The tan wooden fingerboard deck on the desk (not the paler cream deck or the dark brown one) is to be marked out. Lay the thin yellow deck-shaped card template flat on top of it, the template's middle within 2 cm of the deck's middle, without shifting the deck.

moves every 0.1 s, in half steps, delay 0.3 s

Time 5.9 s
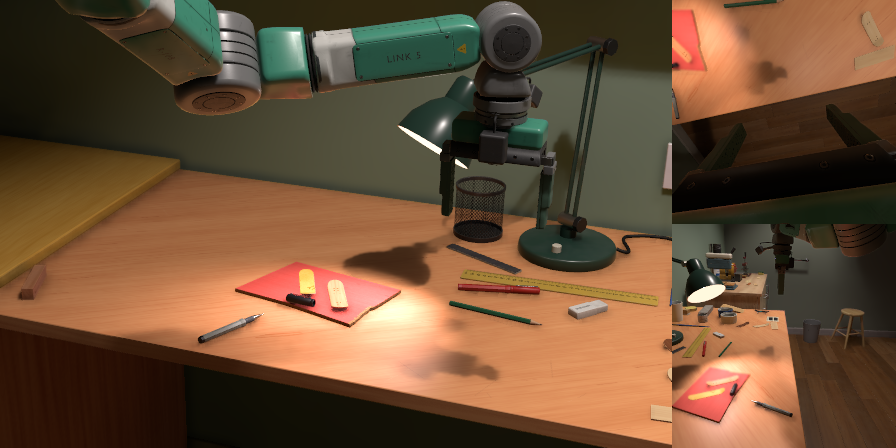C522 R550630578500600500594500466110e464578567

hold
B500504500
B500514500
B500528500
B500542500
B500553500
B500559500
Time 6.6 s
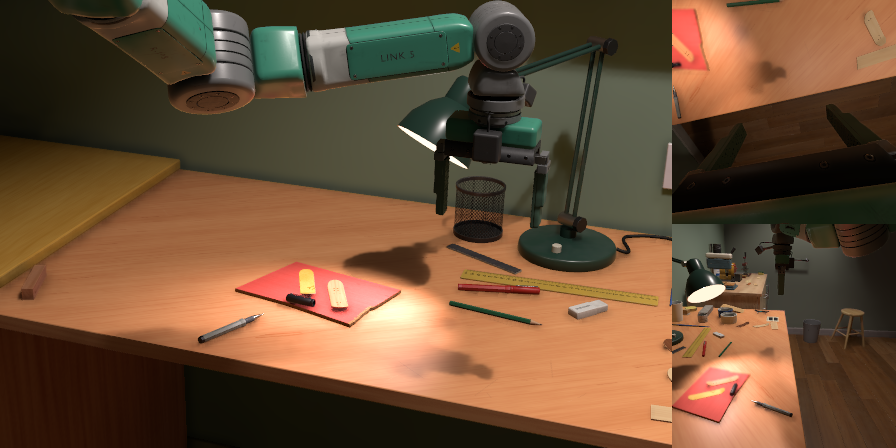C522 R545630579500600500594500466110e459578569

B500562500
B500561500
B500557500
B500550500
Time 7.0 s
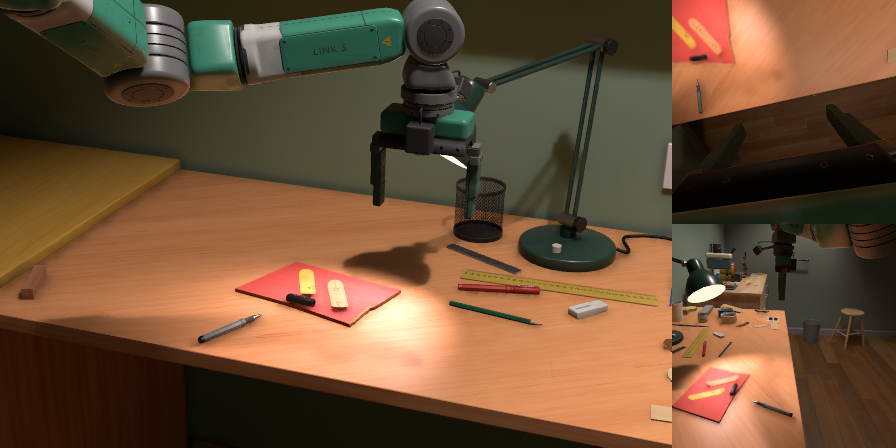C522 R522630588500600500594500466110e436578577

B500539500
B500526500
B500512500
hold
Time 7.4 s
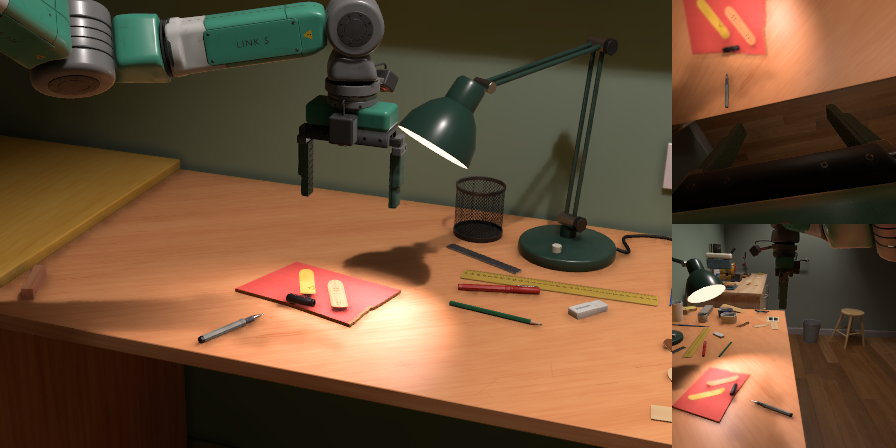C522 R500630596500600500594500466110e416578585

hold
hold
hold
hold
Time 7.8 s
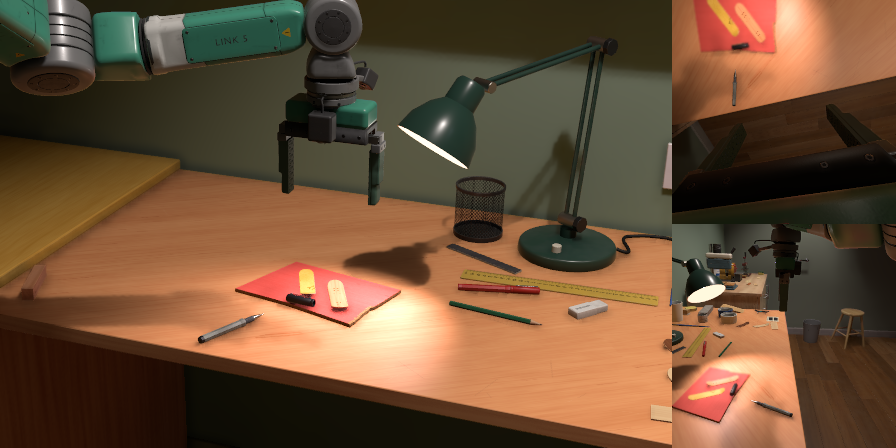C522 R499630596500600500594500466110e413578586

R497502523504514497494
R494506548505528493500
R489510574508544488500
R490512588511554485500
R488510599513558485500
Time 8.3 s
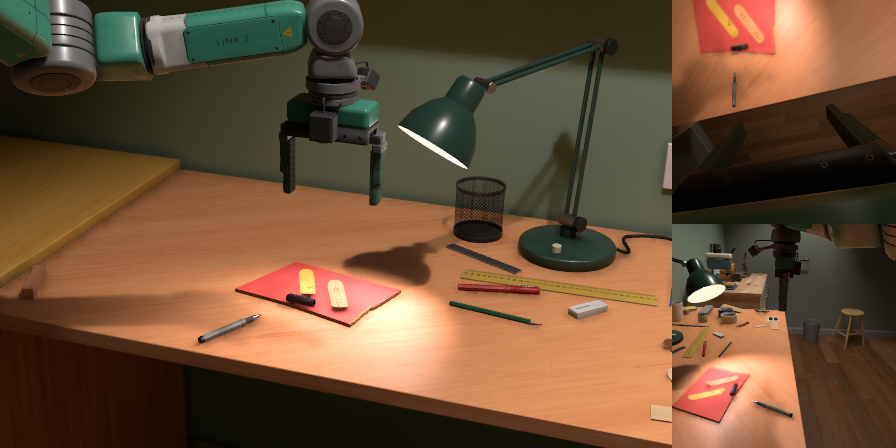C522 R498630599501600501592499460104e411578587

R488510599513560485500e469478519
R488512597511560483500
R488510601511560483500
R488510597513560483500
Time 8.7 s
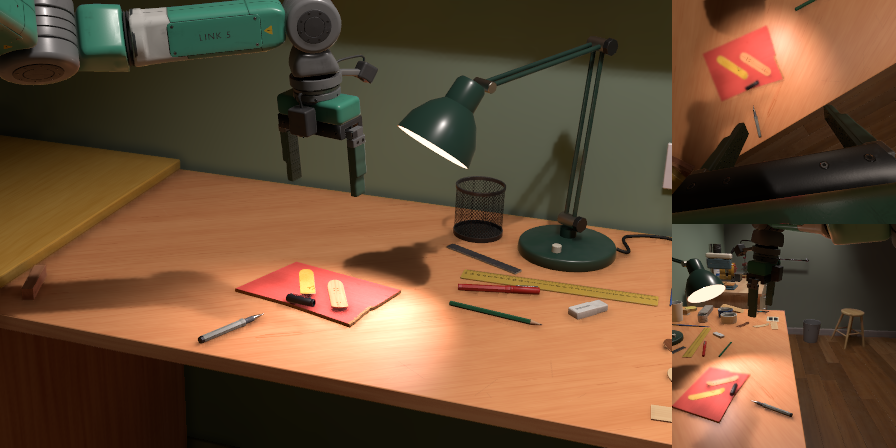C522 R496633618513599506570495429104e405574590

R489510594513558483500
R489510582511552485500
R494506567510542490500
R494506550507526492500
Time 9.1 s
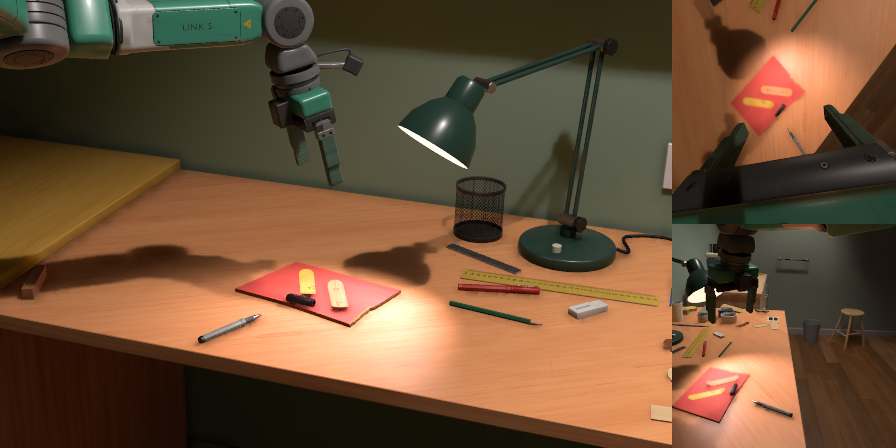C522 R494635638527596505532496405104e404571592

R496504538
R496502521
R499500506500500500500
hold
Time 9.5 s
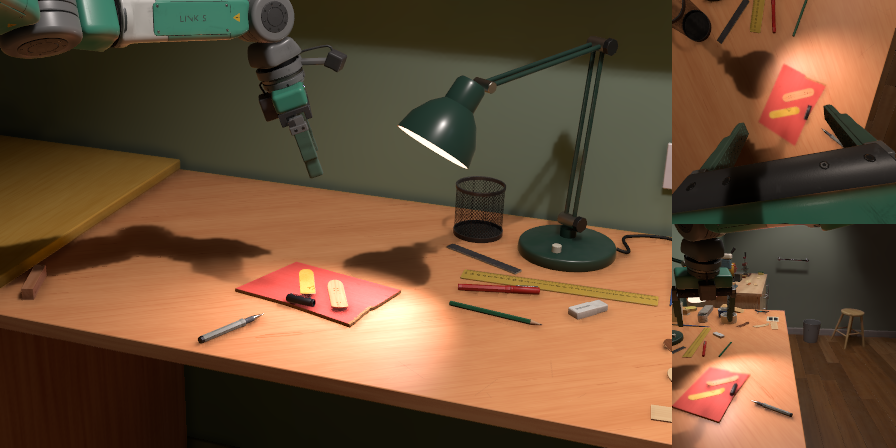C522 R492637651534594502506500400104e409568593

hold
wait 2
R502504500
R502512500e498506502
R500522498e496520503
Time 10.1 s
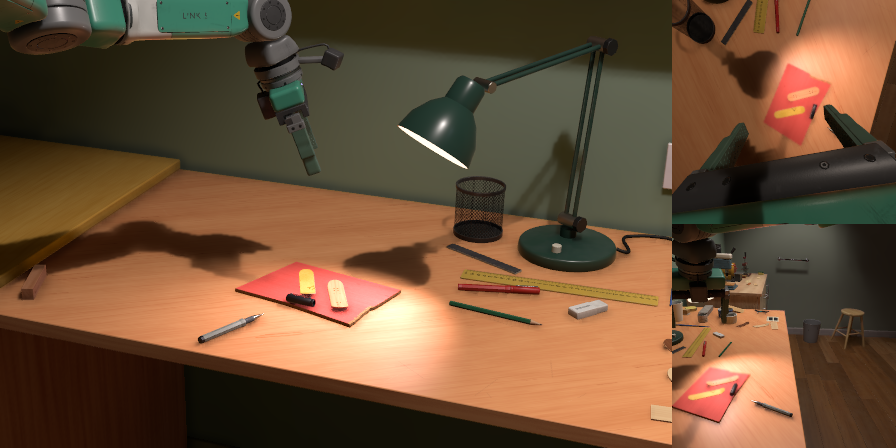C522 R492637653534594502506500400104e410567593

R498534500e496534501
R500544500e502542500
R500554500e505546497
R500546500e502542500
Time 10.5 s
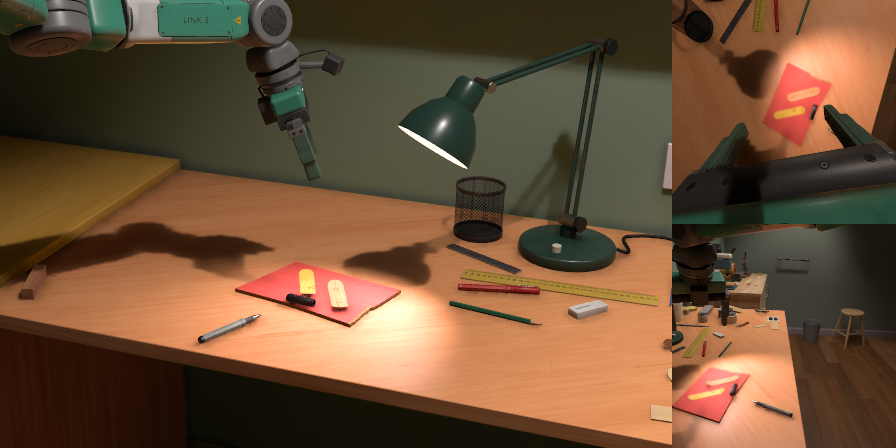C522 R492640653534594502506500400104e410571593

R500544500e500542500
R500542500e500542500
R500542500e500542500
R500540500e500544500
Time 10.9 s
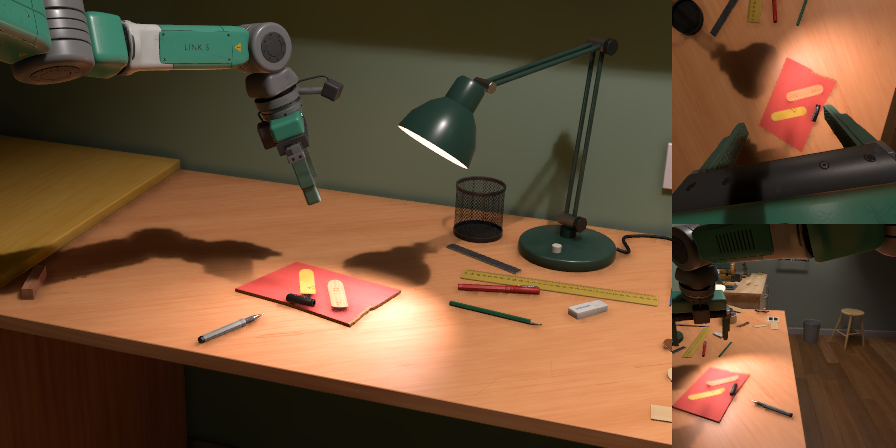C522 R492650653534594502506500400104e410580593

R500538500e498542500
R500540500e500540500
R500542502e502540500
R500540500e500540500
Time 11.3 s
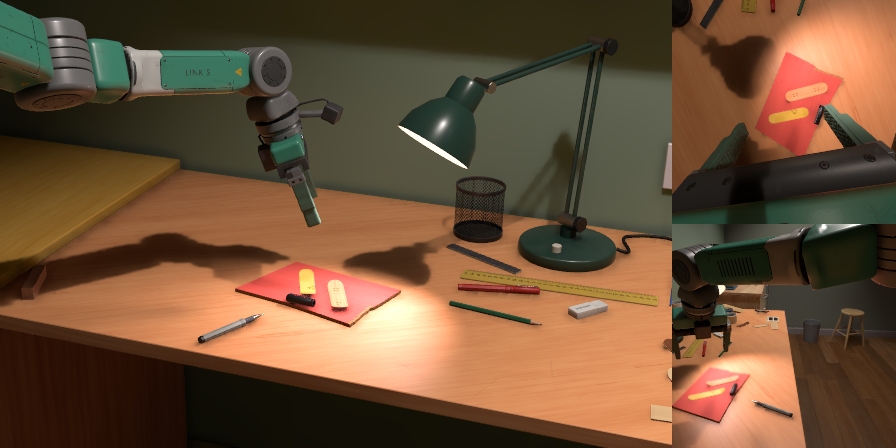C522 R492659653534594502506500400104e410589593

R500540500e498540500
R500542500e500542500
R500542500e500544500
R500542500e498544500
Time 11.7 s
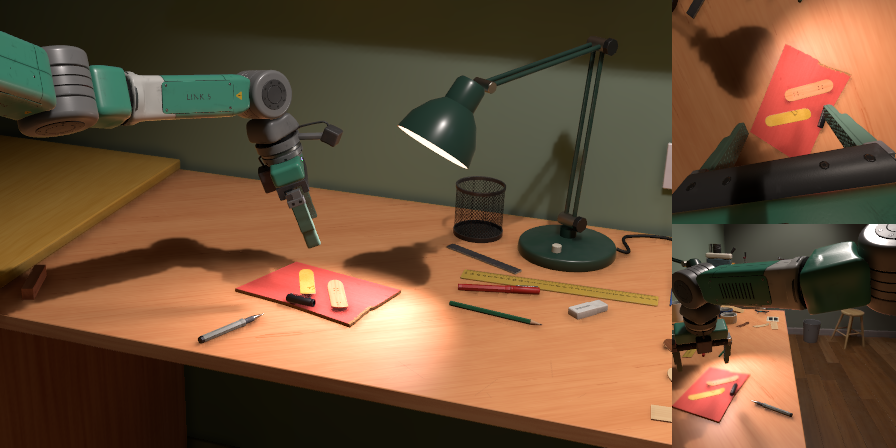C522 R492668653534594502506500400104e410598593

R500542500e498544500
R500538500e498542500
R500530500e495536503
R500516500e496522503
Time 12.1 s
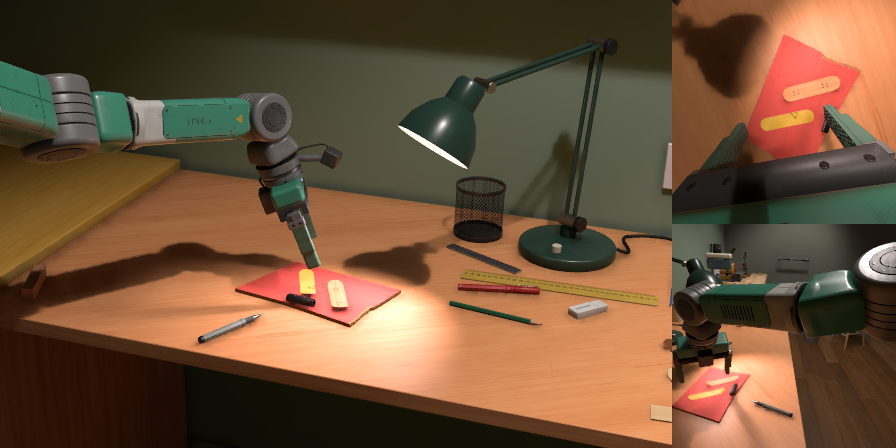C522 R492677653534594502506500400104e410607593

hold
hold
R500502500
hold
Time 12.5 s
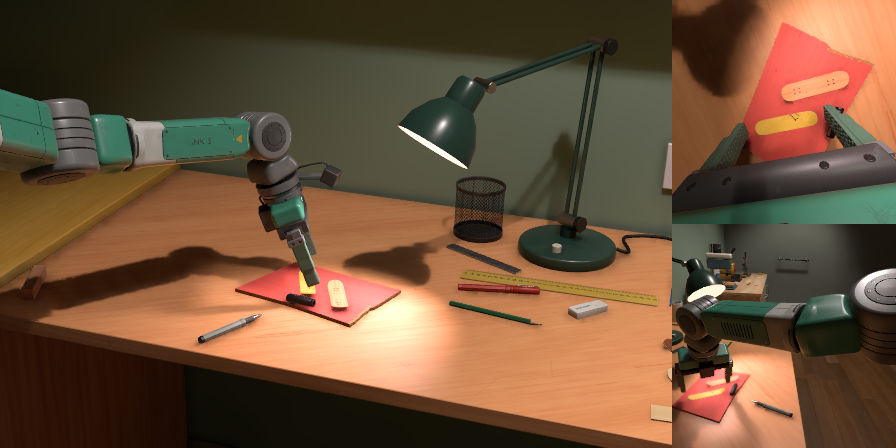C522 R492682653534594502506500400104e409612593

hold
R500504500
R500508502
R500510502
R500510500
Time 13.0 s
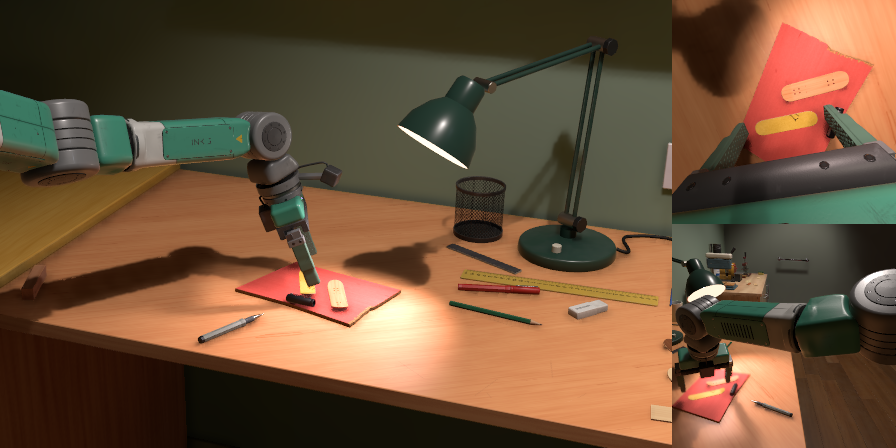C522 R492682653534594502506500400104e410612593

R500510500
R500512500
R500512500
R500512500
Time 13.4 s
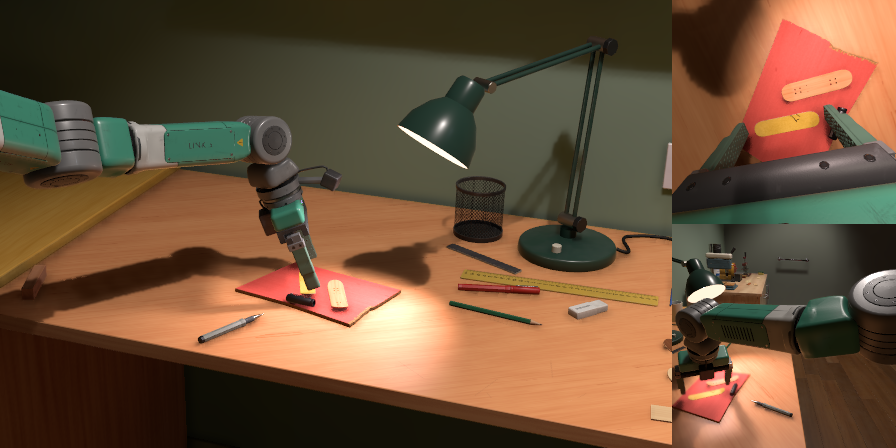C522 R492684653534594502506500400104e411612593

R500510500
R500510500
R498510500502500502500
R500508500
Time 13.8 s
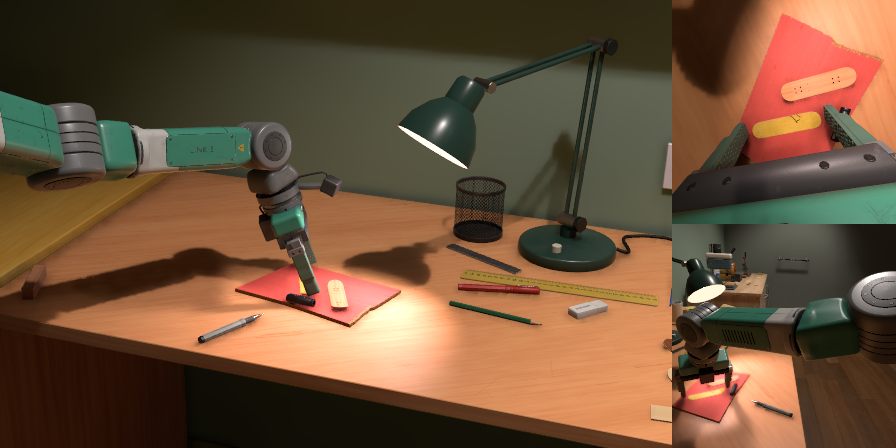C522 R492687653534594502506500400104e412613592

R500506500500500500500
R500500500500500500500
hold
hold
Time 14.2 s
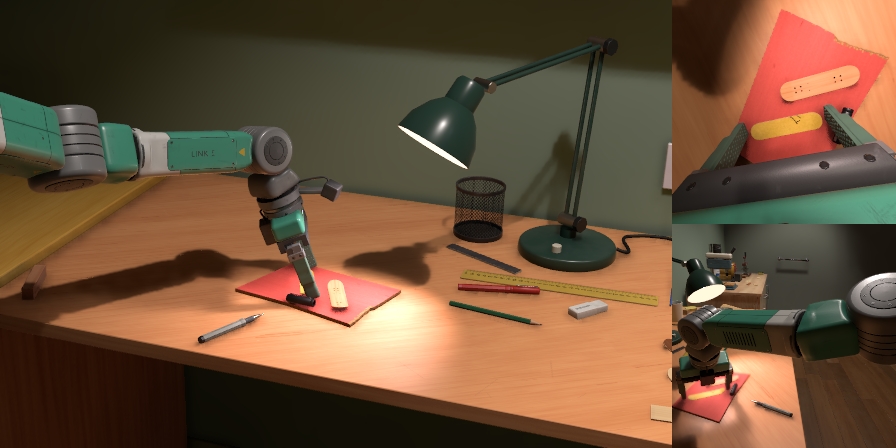C522 R492688653534594502506500400104e412613592

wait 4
R500498500
hold
hold
hold
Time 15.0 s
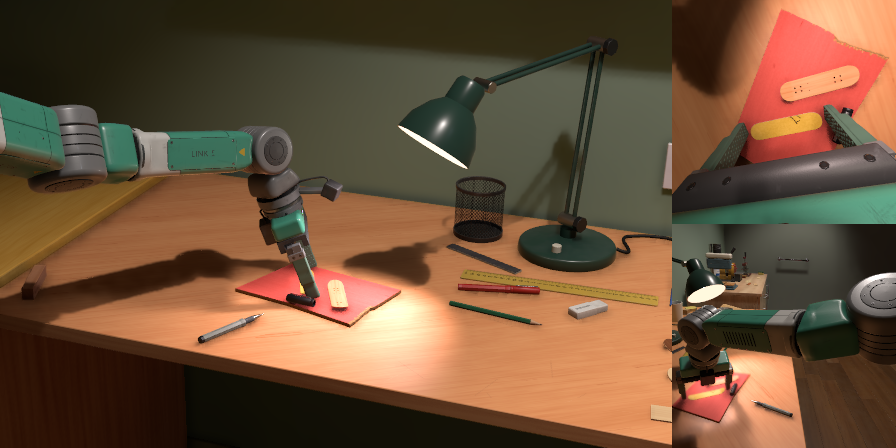C522 R492687653534594503506501400104e412613592

R502500500500500500497
R502500500500500500496
hold
R498500500500500500497
hold
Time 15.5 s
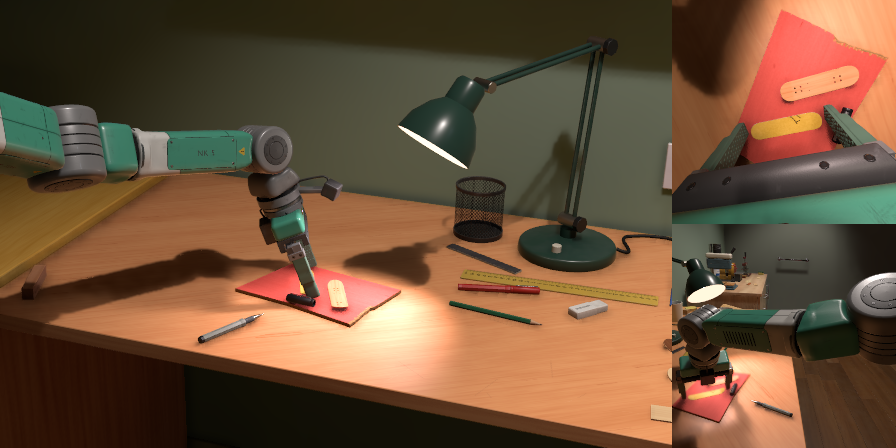C522 R492687653534594503506501400100e412613592

R500500500500500500497
hold
hold
R500500500500500500496
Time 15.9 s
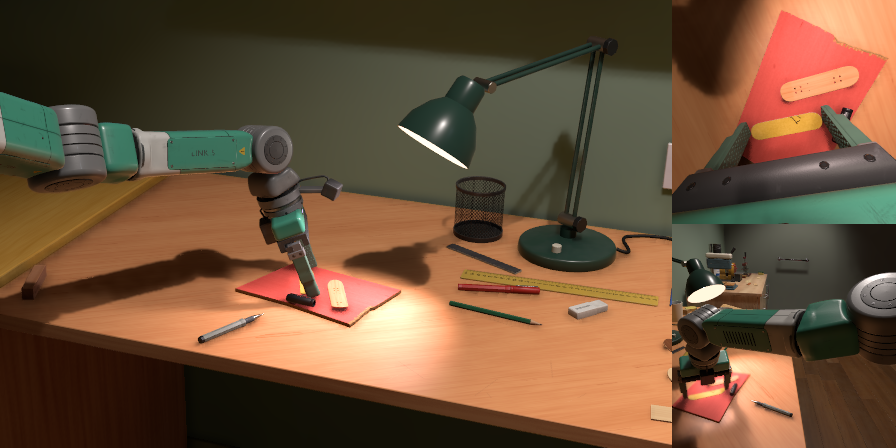C522 R492687653534594503506501400097e412613592

R500500500500500500509
hold
hold
hold
hold
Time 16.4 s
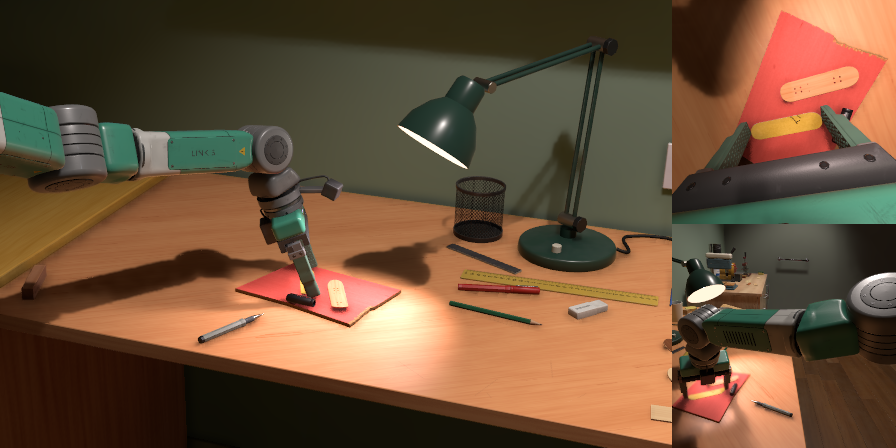C522 R492687653534594503506501400097e412613592

R500492500
R500482500
R504472497
R510466490
R527464472498498500500
R540468459
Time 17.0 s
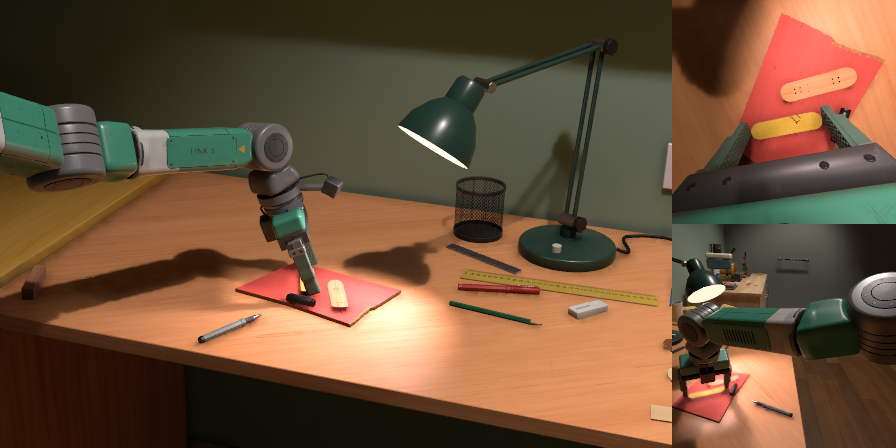C522 R492685653534594503506501400097e411613592

R545482454500498498500
R540496459500498498500
R530508469500496500500
R522512479
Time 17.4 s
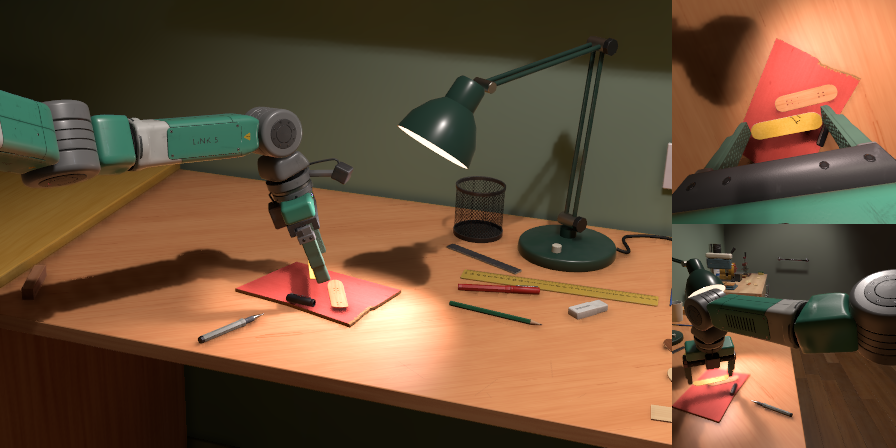C522 R499678645534594503507500400097e410612593

R510510490
hold
hold
R500500500
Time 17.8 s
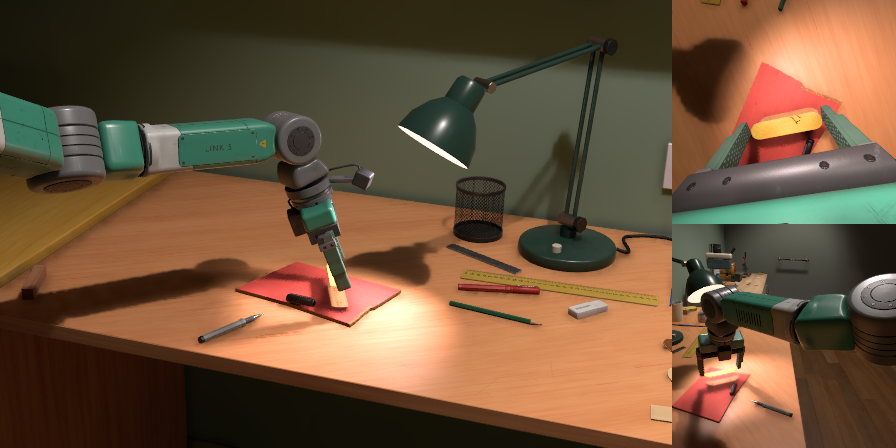C522 R504679641534594503509500400097e412614591

R500502500
R500510500498498498500
R500520500
R500524500
R500522500e504500499
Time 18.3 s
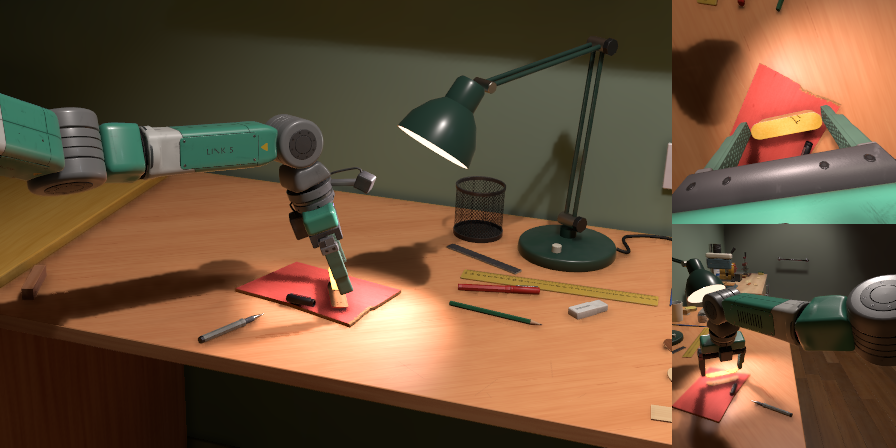C522 R504680641534594503510500400097e412614591

R500516500
R500508500
hold
hold
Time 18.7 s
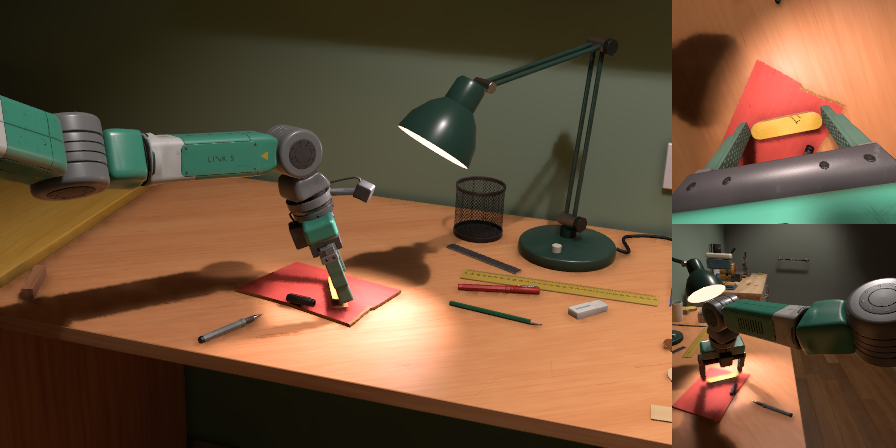C522 R504685641534594503510499401097e413615590

hold
R500500500500500500510
R500500500500500500506
hold
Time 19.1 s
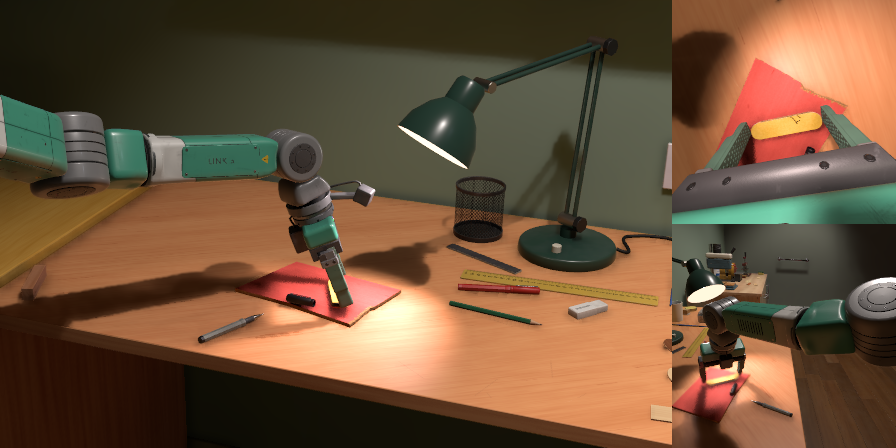C522 R504685641534594503510499401097e414615590

hold
R500496500
R500490500
R498472498500500500507
